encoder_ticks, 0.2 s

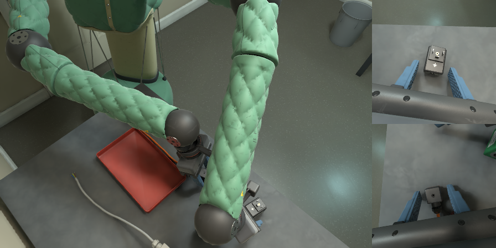R joints 85 -20 -87 54 84 -70 -3, 767 525 823, 8 35 -93, 97 -23 0, 52. L joints -65 141 29 65 105 -92 -37, 856 658 830, -41 47 -78, 76 66 0, 60. Torso joints 509. Camera 1098 509 1555, -56 -7 -83, -17 98 3
3019,1820,1063,2662,3005,1251,2015,52,1314,3656,2375,2791,3241,1004,1622,60,509

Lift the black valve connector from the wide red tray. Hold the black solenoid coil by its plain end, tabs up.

3019,1820,1063,2662,3006,1250,2015,12,1314,3658,2373,2791,3239,1001,1622,20,509
